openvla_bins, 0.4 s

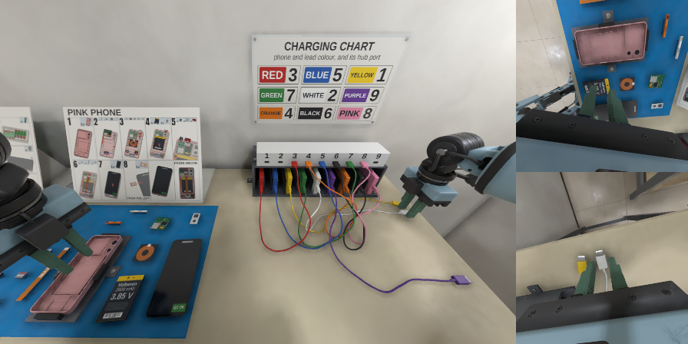R 452 114 521, 0 80 60, -1 60 -80, 25. L -320 149 299, 0 80 60, 34 -57 75, 21. Base. Head 0 37. Camera 426, 0 -80 -61

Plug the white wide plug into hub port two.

128 133 132 128 128 128 57 128 128 128 128 128 128 48 128 128 128 128 128
